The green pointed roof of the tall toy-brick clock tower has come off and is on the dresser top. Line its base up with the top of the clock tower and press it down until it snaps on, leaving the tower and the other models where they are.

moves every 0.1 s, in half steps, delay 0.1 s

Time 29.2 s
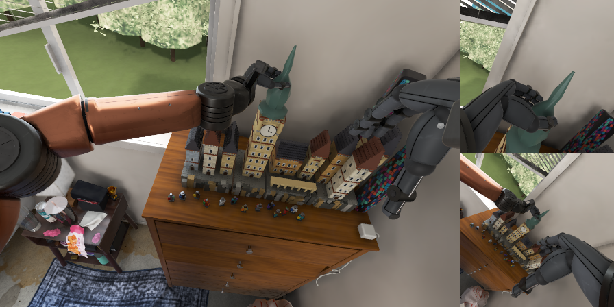C549 R543539285500600500511500599080t513490603i518589604m503590605r489590602e527521191 L540571373595518528528501404039t518492605i517441605m504438606r490435602e438567297

Lt496498500m500496500
Lt498501500i500493500m500493500r500493500
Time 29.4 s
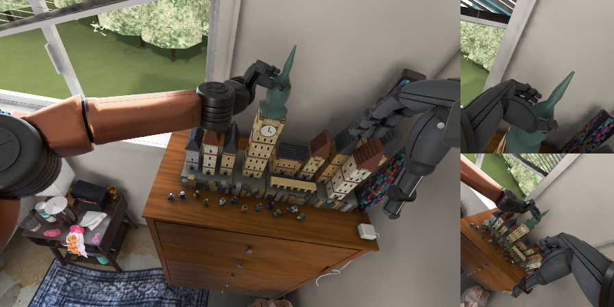C549 R543539285500600500511500599080t513490603i518589604m503590605r489590602e527521191 L540571373595518528528501404049t515494605i517433606m504432606r490432602e438567297

L493502496t499502500r500494500
L487500494
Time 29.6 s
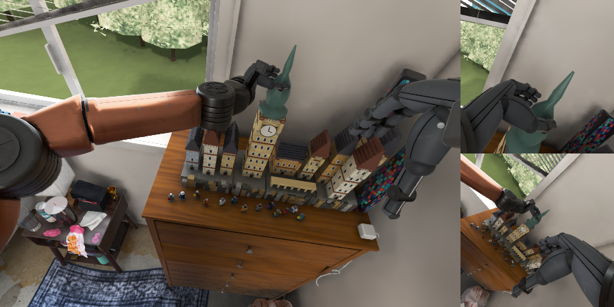C549 R543539285500600500511500599080t513490603i518589604m503590605r489590602e527521191 L540571373595518527528501404051t514493605i518429606m504429606r490429602e438567297

L472498490t499501500
L459496487
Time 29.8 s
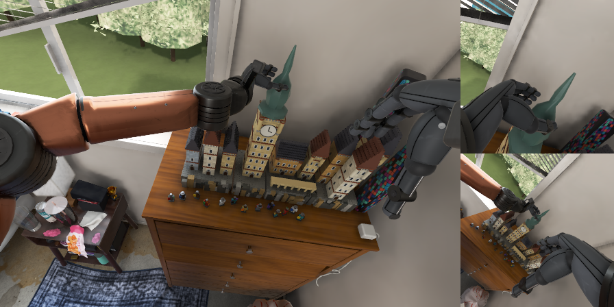C549 R543539285500600500511500599080t513490603i518589604m503590605r489590602e527521191 L538571373595517528528501404055t513495605i518427606m504426606r490426602e436567297

L446494484
L436494481
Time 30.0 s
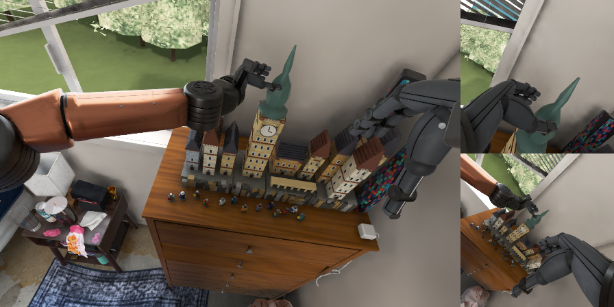C549 R543539285500600500511500599080t513490603i518589604m503590605r489590602e527521191 L534571372595517528528501404056t513495605i518427606m504426606r490426602e431565297

L431494480
L434494479
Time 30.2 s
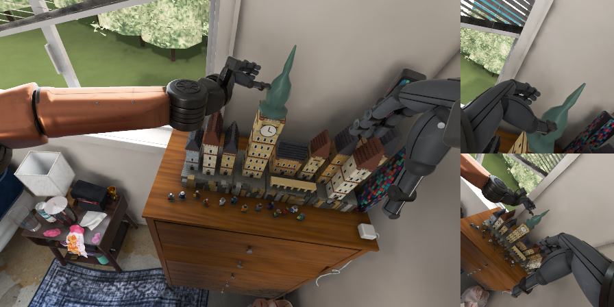C549 R543539285500600500511500599080t513490603i518589604m503590605r489590602e527521191 L525569369595517528528501404056t513495605i518427606m504426606r490426602e424563296

L447494482e446482487
L459496487e458488488
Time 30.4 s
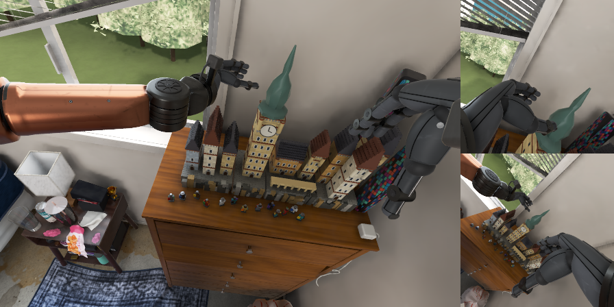C549 R543539285500600500511500599080t513490603i518589604m503590605r489590602e527521191 L518568367595517528528501404056t513495605i518427606m504426606r490426602e416560295

L475498492
L488500495
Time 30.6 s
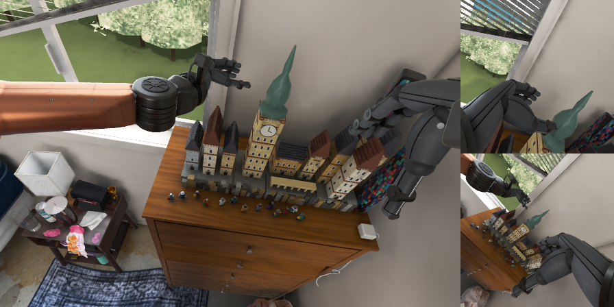C549 R543539285500600500511500599080t513490603i518589604m503590605r489590602e527521191 L514568366594517528528501404056t513495605i518427606m504426606r490426602e411559294

L494502498
hold
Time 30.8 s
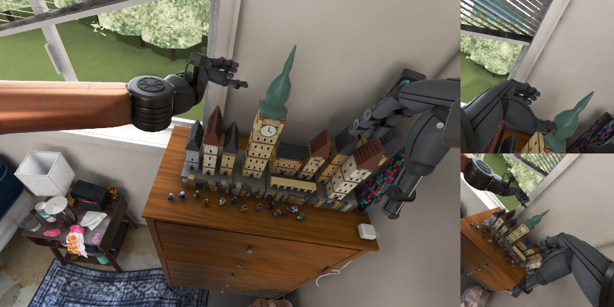C549 R543539285500600500511500599080t513490603i518589604m503590605r489590602e527521191 L513568366595517528528501404056t513495605i518427606m504426606r490426602e410559293

hold
L501502498502500501500
hold
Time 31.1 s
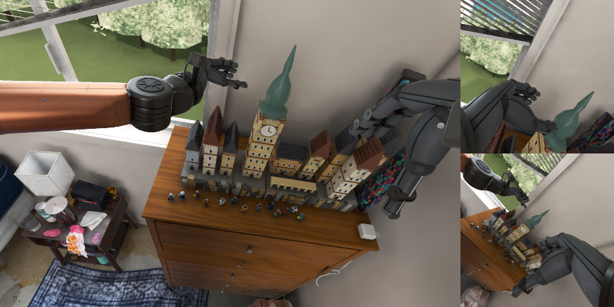C549 R543539285500600500511500599080t513490603i518589604m503590605r489590602e527521191 L513568366595517528528501404056t513495605i518427606m504426606r490426602e409559293

hold
L500502500
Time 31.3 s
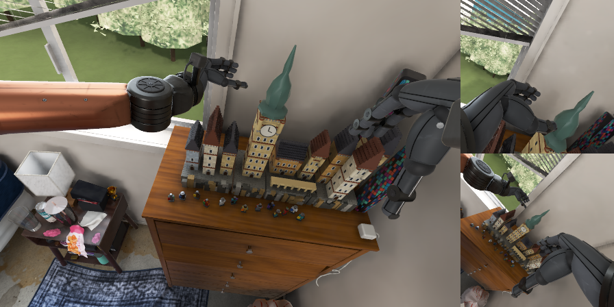C549 R543539285500600500511500599080t513490603i518589604m503590605r489590602e527521191 L513568366594518528528502404056t513495605i518427606m504426606r490426602e409559293

hold
hold
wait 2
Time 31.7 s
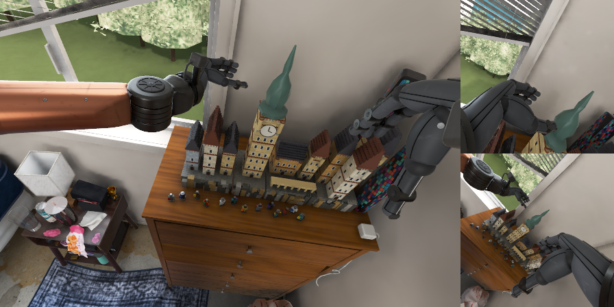C549 R543539285500600500511500599080t513490603i518589604m503590605r489590602e527521191 L513568366594518528528502404056t513495605i518427606m504426606r490426602e409559293

hold
hold
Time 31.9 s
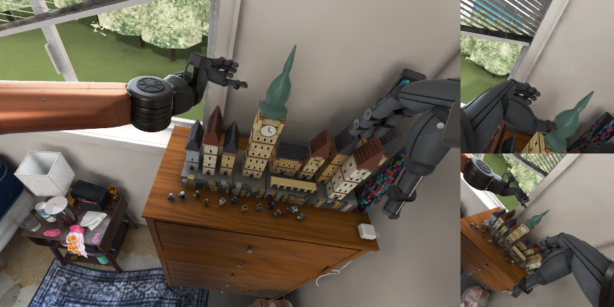C549 R543539285500600500511500599080t513490603i518589604m503590605r489590602e527521191 L513568366594518528528502404056t513495605i518427606m504426606r490426602e409559293

hold
hold
